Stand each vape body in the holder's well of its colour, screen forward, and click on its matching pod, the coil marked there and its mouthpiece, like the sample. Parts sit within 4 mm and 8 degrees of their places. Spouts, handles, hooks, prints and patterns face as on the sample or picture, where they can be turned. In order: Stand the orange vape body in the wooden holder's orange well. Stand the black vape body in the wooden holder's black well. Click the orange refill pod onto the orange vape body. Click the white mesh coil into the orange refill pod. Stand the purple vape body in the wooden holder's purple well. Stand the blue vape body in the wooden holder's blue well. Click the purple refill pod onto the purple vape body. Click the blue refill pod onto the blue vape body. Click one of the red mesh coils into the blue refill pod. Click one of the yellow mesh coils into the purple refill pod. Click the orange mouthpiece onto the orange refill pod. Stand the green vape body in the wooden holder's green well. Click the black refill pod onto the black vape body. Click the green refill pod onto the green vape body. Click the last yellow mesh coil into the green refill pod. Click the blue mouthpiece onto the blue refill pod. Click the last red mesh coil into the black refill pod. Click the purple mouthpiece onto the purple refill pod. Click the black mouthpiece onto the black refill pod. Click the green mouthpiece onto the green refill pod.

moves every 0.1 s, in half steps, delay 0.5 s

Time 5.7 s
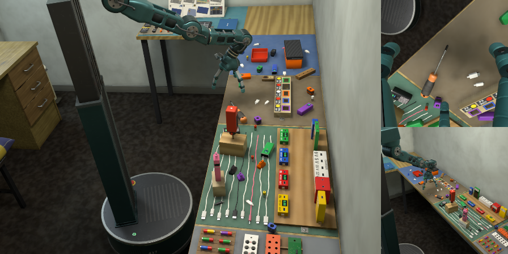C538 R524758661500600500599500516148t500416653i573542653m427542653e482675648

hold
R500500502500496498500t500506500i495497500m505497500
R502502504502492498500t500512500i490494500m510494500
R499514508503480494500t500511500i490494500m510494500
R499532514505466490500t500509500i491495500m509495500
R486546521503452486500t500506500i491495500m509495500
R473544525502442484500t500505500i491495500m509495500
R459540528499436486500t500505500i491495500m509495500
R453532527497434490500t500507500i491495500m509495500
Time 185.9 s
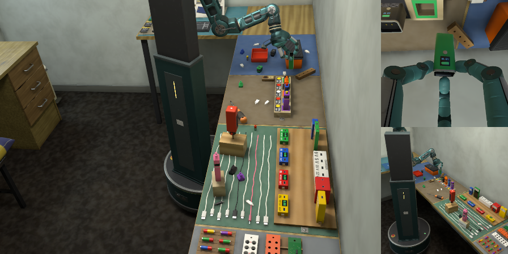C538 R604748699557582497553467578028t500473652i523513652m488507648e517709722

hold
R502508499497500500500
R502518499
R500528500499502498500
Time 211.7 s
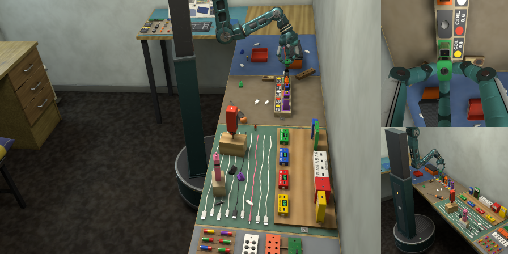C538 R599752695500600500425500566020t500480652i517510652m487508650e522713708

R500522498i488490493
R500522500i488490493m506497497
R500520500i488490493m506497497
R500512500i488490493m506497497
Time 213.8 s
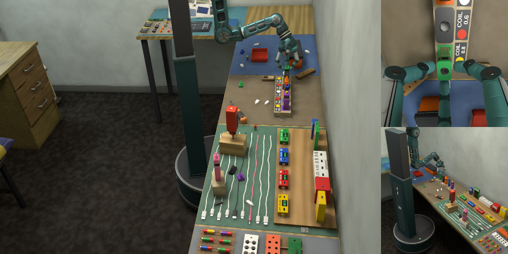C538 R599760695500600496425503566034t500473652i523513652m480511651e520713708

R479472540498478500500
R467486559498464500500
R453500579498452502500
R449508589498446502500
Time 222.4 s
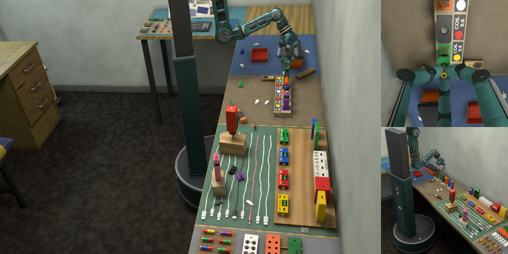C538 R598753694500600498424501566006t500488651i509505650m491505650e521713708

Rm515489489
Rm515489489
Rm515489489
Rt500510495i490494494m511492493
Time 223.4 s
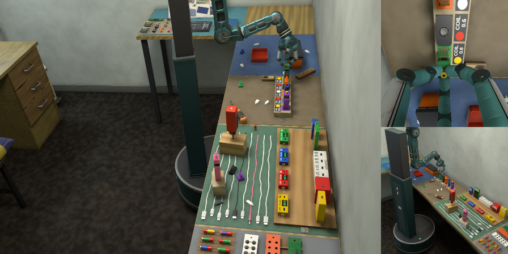C538 R598757694500600498424501566007t500487651i509505650m490506651e520713708

R502486502
R500484500t500498501i502501501m498501501
R500488500t500498501i503502501m497502501
Rt500497501i504502502m497502501
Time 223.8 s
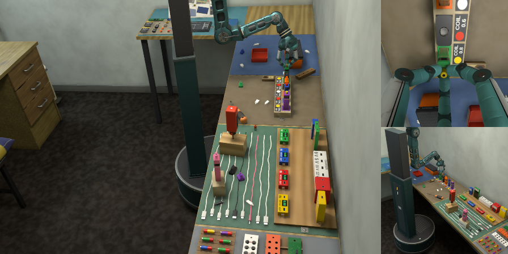C538 R598756694500600498424501566011t500485651i511506650m489507651e520713708

hold
hold
R500500498t500503500i498499500m502499500
R500498496500500502500t500505500i496498500m503498500
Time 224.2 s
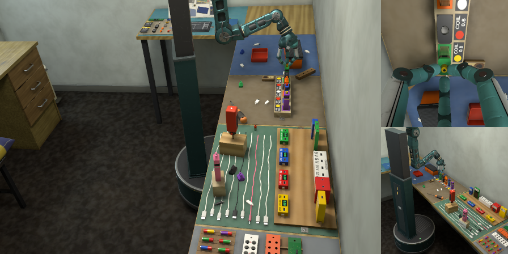C538 R598753694500600498424501566016t500483652i513508651m486508652e521713708

R500500498t500505500
Rt500505500i496498500m504498500
Rt500505500i496497500m504498500
R498502500t500505500i496497500m504498500
R498506500t500505500i495497500m504498500
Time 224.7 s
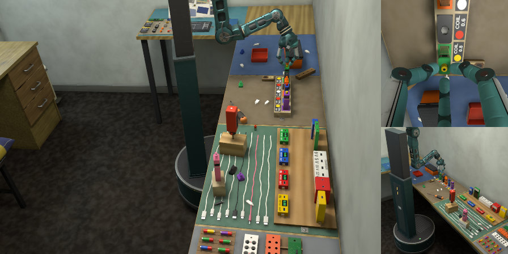C538 R598753694500600498424501566020t500482652i516509652m484509652e521713708

R498510500t500505500i495497500m504498500
R496514500500500502500t500504500i495497500m504498500
R496516502i498499499m502499500
R494520502t500506496i491495494m507496495
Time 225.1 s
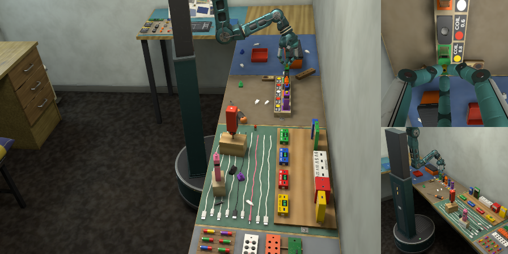C538 R598753693499600498424500566007t500489652i510506653m489506652e522713708

R494524502502500504500
R494524502
R494522502
hold
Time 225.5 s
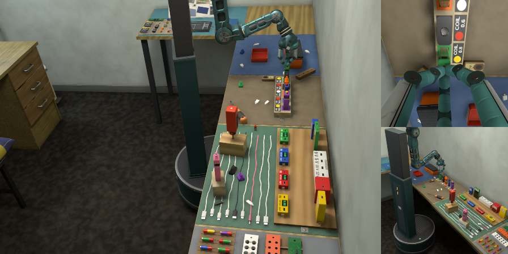C538 R598754693499600498424501566000t500493653i507504654m492505653e521713708

hold
R492526502
R492528502
R490532502502500506500
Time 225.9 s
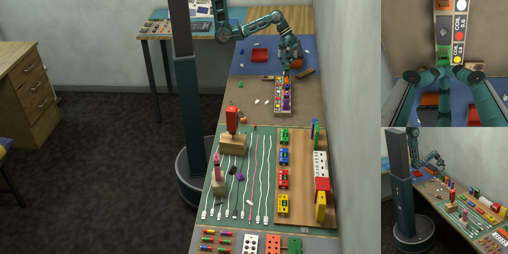C538 R598755693499600498425501566000t500493652i507504652m492505652e521712708

R490534504
hold
R490534504
hold
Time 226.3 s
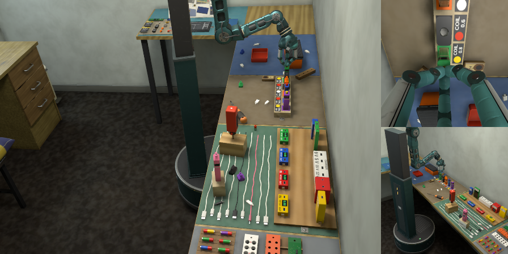C538 R598755693499600498424501566000t500493652i507504652m492505651e521713708

hold
R494516502502500504500t500502499i495497497m504498498
R498498500500500502500t500487502i509505500m491505501
R502488500500500500500t500477502i524514501m476514502
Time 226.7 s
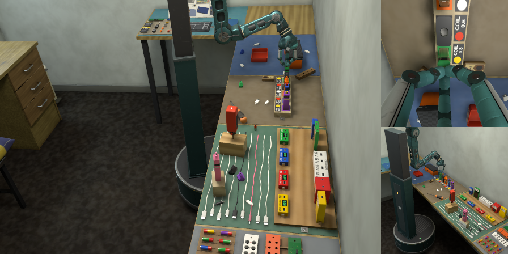C538 R598755693500600498424501566000t500493651i507504652m492505651e521712708

R500480506500496500500t500467501i529517500m472516501
R492474524500488500500t500473499i522513500
R483476546500480500500t500486499
R475486566500470500500t500496500m496502500
R471496578500464500500
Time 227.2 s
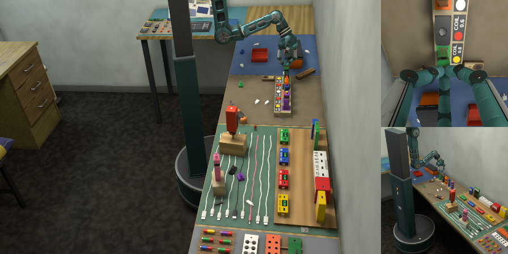C538 R598755693499600498425501566009t500487652i510506652m488507651e521713708

R467506583500462500500t500501500
R465510583502462500500
R463514583502462500500
R463516583502462500500
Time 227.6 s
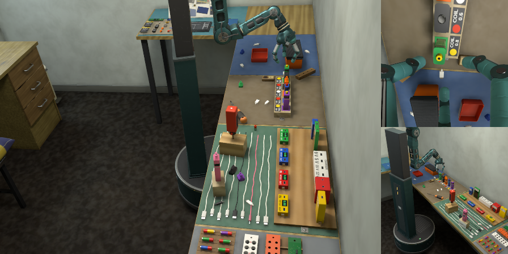C538 R596750700500600498418501557068t500457652i536521652m464521652e519713708

R461518585502462502500
R461520583502462502500
R461520583502460502500
R461520585502460502500
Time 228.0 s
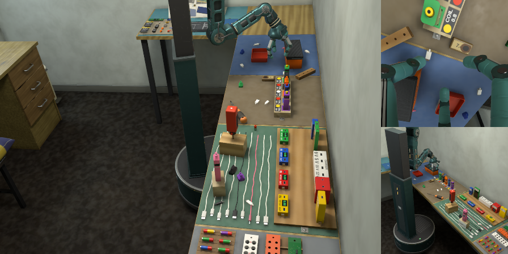C538 R589751717500600498406501533068t500458652i537521652m463521652e512712707

R463520585502462502500
R461520585504462500500
R461520583504462500500
R461520583502462502500
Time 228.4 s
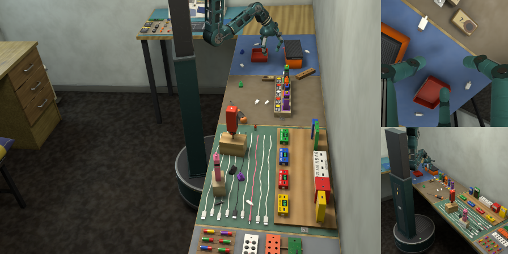C538 R580755735500600498400500505068t500458652i537521652m463521652e508712702

R461522585502462502500
R461522585502462502500
R461522583502462500500
R461522583502462500500
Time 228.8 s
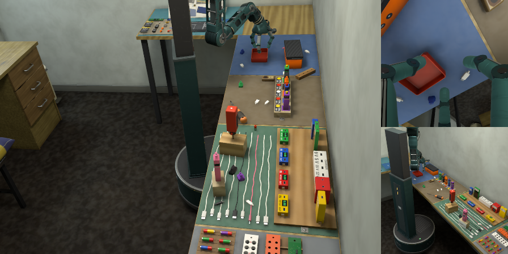C538 R572759752501600499403500477068t500458652i537521652m463521652e511712701

R461522583502462502500
R461524581502462502500
R465524573502466500500
R471524562502472500500
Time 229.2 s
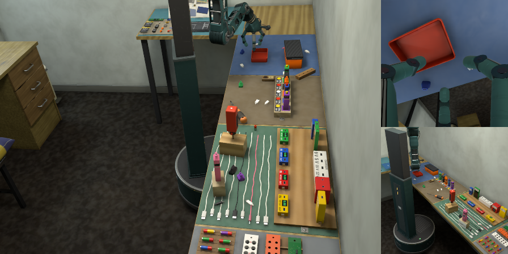C538 R564763770500600499413500451068t500458652i537521652m463521652e516712704

R481520542502482502500
R490516522502490502500
R496510508
R498504502500498500500
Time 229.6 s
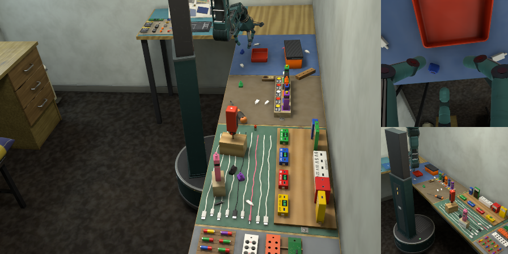C538 R555769789500600499431500427068t500458652i537521652m463521652e520712714

hold
hold
R502514498t500502500i498499500m502499500
R502530498502502498500t500508500i493496500m507496500
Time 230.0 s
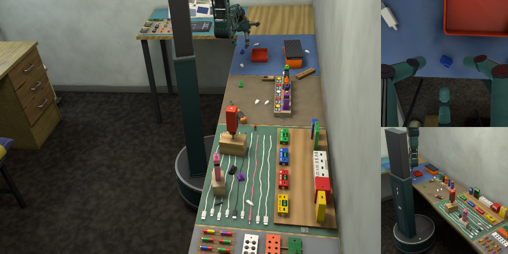C538 R552773795500600500438500421068t500458652i537521652m463521652e521712718

R502538498t500512500i490494500m510494500
R500538500t500512500i490494500m510494500
R500534500t500512500i490494500m510494500
R500528500t500512500i490494500m511494500
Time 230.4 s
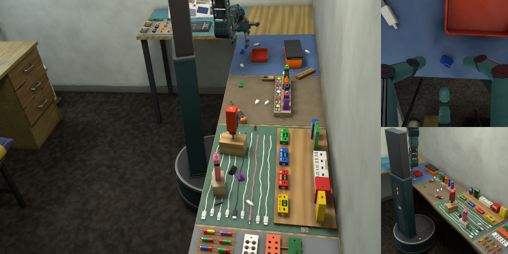C538 R552773795500600500439500421068t500458652i537521652m464521652e521712719

R500518500t500512500i490494500m511494500
R500508500t500502500i495497500m505497500
R500504500t500504499i494497498m506497498
Rt500507497i491495495m509495495
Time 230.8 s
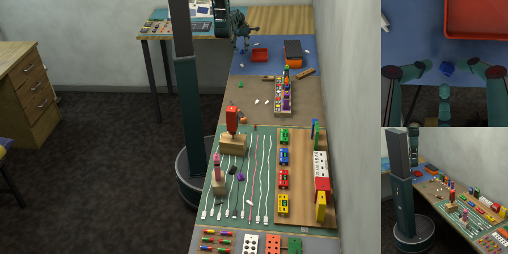C538 R552781795501600500438501421041t500472652i525515652m475515653e521712719

Rt500510496i489494494m511494494
Rt500507497i490494495
Rt500505498
hold
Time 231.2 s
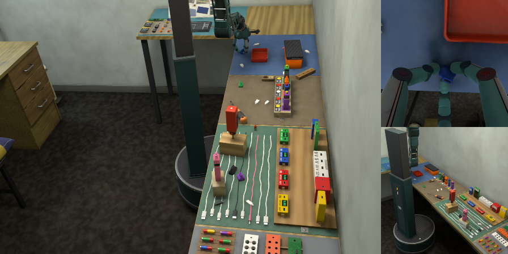C538 R552784795501600500438501421023t500481652i517510653m483510653e522712719

R500498500
R500488500
R500476496500502500500
R504462484500508502500
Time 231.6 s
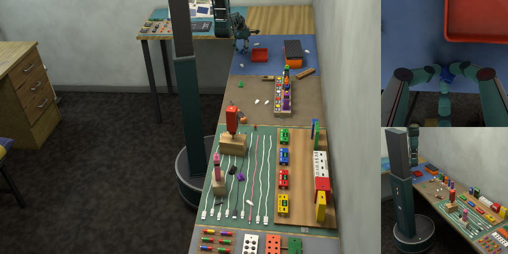C538 R552784795501600500438501421017t500485651i516509651m485509652e522712720

R511454464498518502500
R519454436498534502500
R525458412498548502500
R530464398498554502500
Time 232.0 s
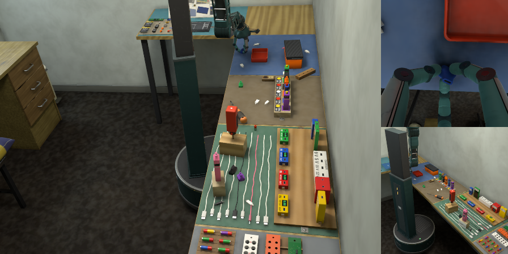C538 R552782795501600501438501422018t500485651i516509651m485509652e521712719

R532468397498556502500
R532470395496556502500
R532470395496558502500
R532472395496558502500
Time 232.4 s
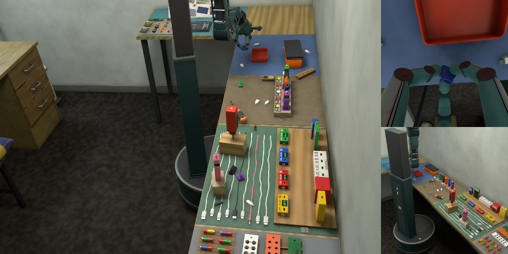C538 R555773786499600500425499434018t500485651i516509651m485509652e520712713

R532474395494558500500
R532476395494556500500
R532476393494556500500
R532476391494558502500i490495495m511495495
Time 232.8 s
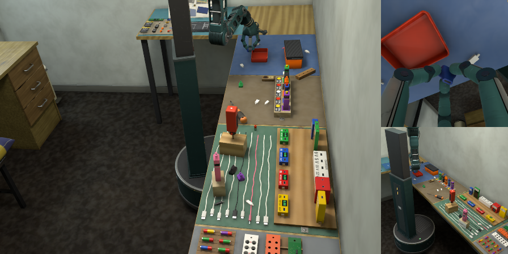C538 R562766761497600500404497474018t500485651i516509651m485509652e513712700

R532476393494558500500i489496495m511495495
R532476393494556500500i489496495m511496495
R530476390494556500500i489496495m510496495
R530476390496556498500i489496495m511496495
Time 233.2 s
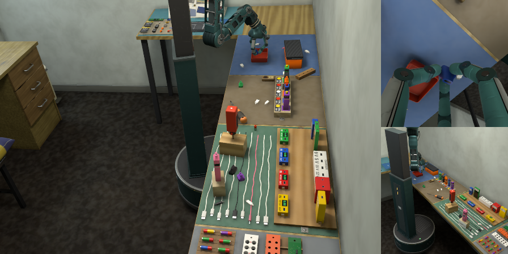C538 R568760739496600499401496515018t500485651i516509651m485509652e506711697

R528478390496556498500i489496495m511496495
R528478388494554498500i489496495m511496495
R526478388494554498500i489496495m511496495
R526480388496554496500i489496495m511496495
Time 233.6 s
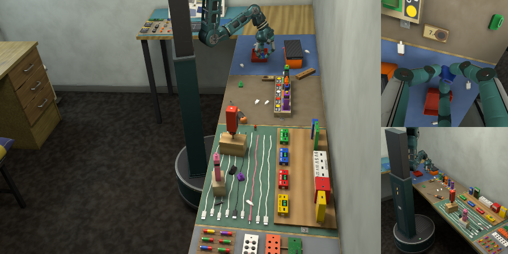C538 R573756719495600499413496549017t500485651i516509651m485509651e503711700

R526480388496554496500i489496495m511496495
R524480386496554498500i489496495m511496495
R524480386498554498500i489496495m511496495
R524482386498554496500i489496495m511496495
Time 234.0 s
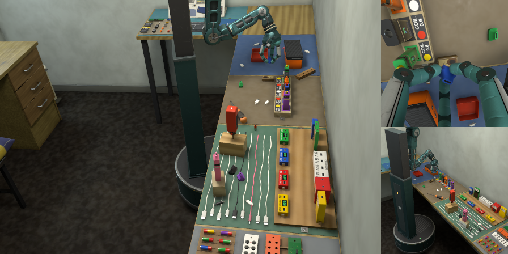C538 R579751697495600499438498579017t500485651i516509651m485509651e506712707

R522484388498552496500i489496495m511496495
R520486398498548498500i489496495m511496495
R517490414498540498500i489496495m511496495
R511500442498526500500i489496495m511496495
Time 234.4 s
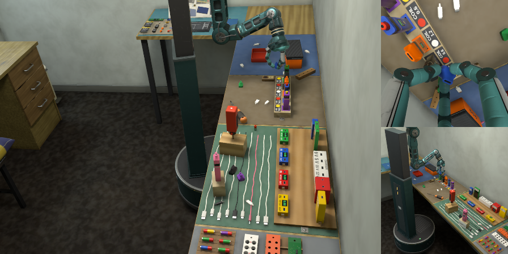C538 R583746674497600499473500596017t500485651i516509651m485509651e519713708

R507506466498516500500i489496495m511497495
R502506486i489497495m511497495
Ri489497495m511497495
Ri489497495m511497495
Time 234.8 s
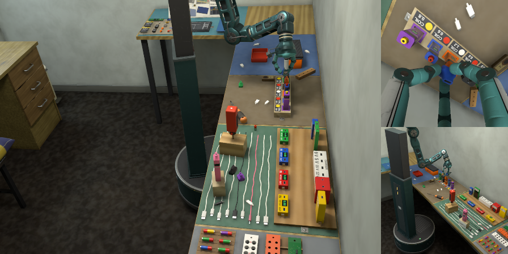C538 R588743652499600500509500600017t500485651i516509651m485509651e534711700

Ri489497495m511497495
Ri489497495m511497495
R502510502i489497495m511497495
R504520504502498498500i489497495m511497495
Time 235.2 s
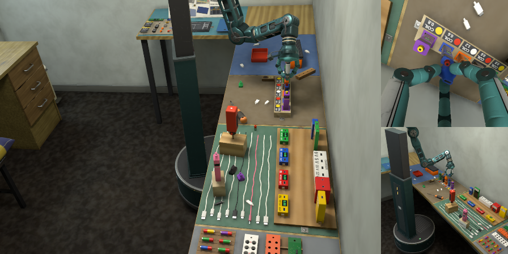C538 R589744645500600500520500598017t500485651i516509651m485509651e539709695

R502528504i489497495m511497495
R500532500i489497495m511497495
R500528500i489497495m511497495
R500522500i489497496m511497495
R500520500i489497496m511497495
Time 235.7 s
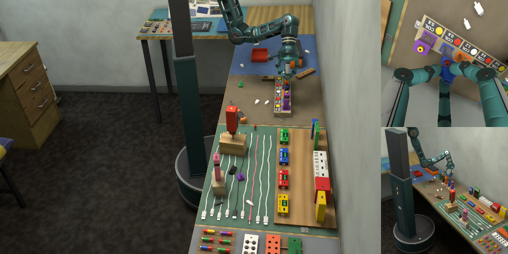C538 R589746646500600500519501598017t500485651i516509651m485509651e539709696

R500522500i489497495m511497495
R500514500i488497495m511497495
Ri488497495m511497495
Ri489497496m511497495
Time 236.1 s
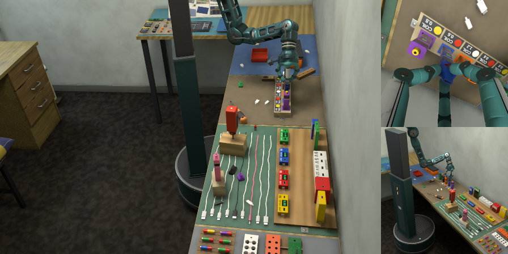C538 R589751646500600500519499598017t500485651i516509651m485509651e538710696

Ri489497496m511497495
Rt500507496i486495493m514496493
R500506502t500515492i476490487m523490487
Rt500521488i470486480m530486480
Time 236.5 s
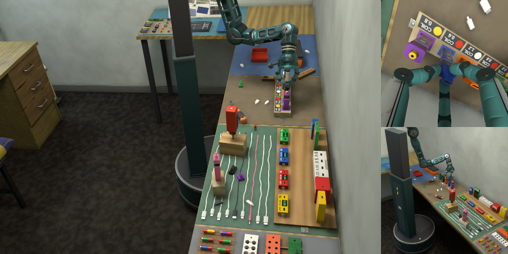C538 R589754646501600500519500598017t500485651i516509651m485509651e537710697

R498508502i470486480m530486480
R498510502i470487480m530487480
R498516502500500502500i470487480m530487480
R498522504i470487480m530487480
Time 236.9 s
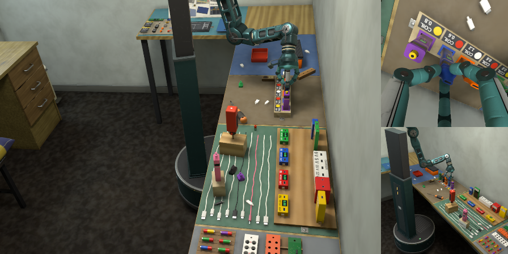C538 R589754646501600500519500598017t500486651i516509651m485509651e537710697

R496526506i470487480m530487480
R496530508502500504500
R496532508
hold
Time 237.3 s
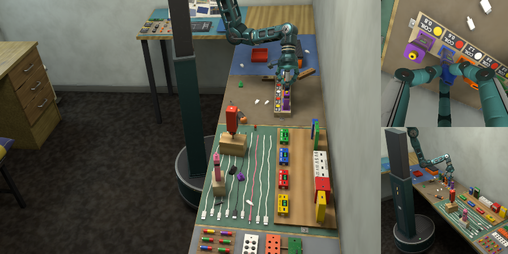C538 R589755646501600500519500598015t500487650i515509651m486508651e537710697

hold
R498516504502500502500t500510495i485491492m515491492
R500502502500500500500t500499500i499500500m501500500
R502502500i501500500m499500500
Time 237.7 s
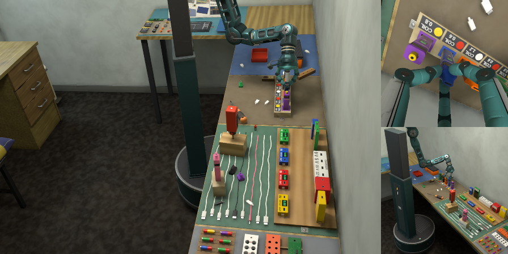C538 R589755646501600499519501598014t500487650i515508650m486508650e537710697

Rt500499500
Rt500499500i501500500m499500500
R498502502t500498500i501501500m499501500
Rt500496500i503502500m497502500
hold
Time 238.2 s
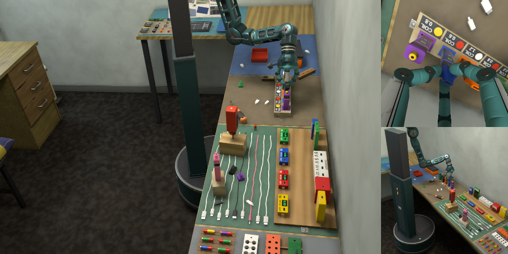C538 R589755646501600499519501598018t500486650i517510651m484509651e536710697

Rt500498500
Rt500496501i501501501m498501501
R500494500t500493501i503502501m496502501
R500484500t500493501i504502501m496502501
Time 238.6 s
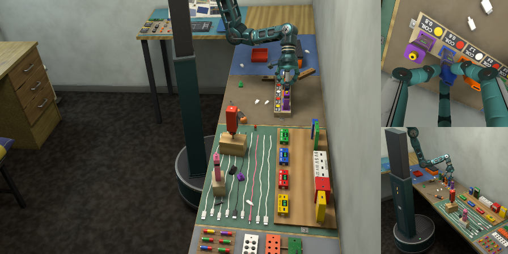C538 R589755646501600499519501598021t500484650i518510651m483510651e536710697

R498470498t500495501i503502501
R496456492t500497501m498501501
R484452478
R471462456502498498500
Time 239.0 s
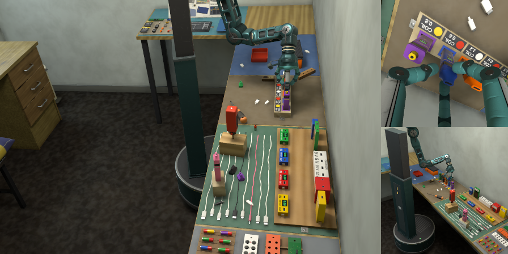C538 R589755646501600499519501598028t500479651i520512651m480511651e536710697

R453484439502494498500
R437508431500492500500
R427528429500492500500
R425540431500492500500
